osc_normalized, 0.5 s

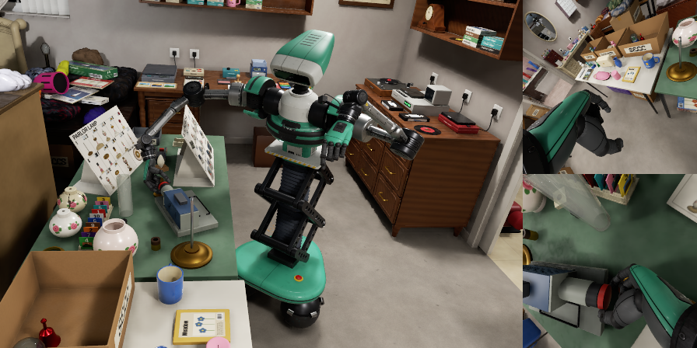R 495 -384 798, -16 88 -45, 56 -30 -77, 28, tips 15 17 124, 15 75 125, 7 45 63, -10 42 56, -22 42 51. L 479 325 1145, 0 0 -100, -100 -1 0, 37, tips 15 -11 124, 15 -83 126, 6 -43 74, -10 -40 66, -21 -39 60. Base. Camera 1626 724 1701, -77 -43 -46, -52 85 8

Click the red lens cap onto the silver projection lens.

[0.019, 0.039, 0.000, 0.000, 0.000, 0.000, 0.74, -0.003, 0.039, -0.007, 0.004, -0.042, -0.013, 0.000, 0.000, 0.000, -0.001, 0.008, 0.002, 0.000, 0.000, 0.000, 0.000, 0.000, 0.000, 0.000, 0.000, 0.000, 0.22, 0.000, 0.000, 0.000, 0.000, 0.000, 0.000, 0.000, 0.000, 0.000, 0.000, 0.000, 0.000, 0.000, 0.000, 0.000, 0.000, 0.000, 0.000]
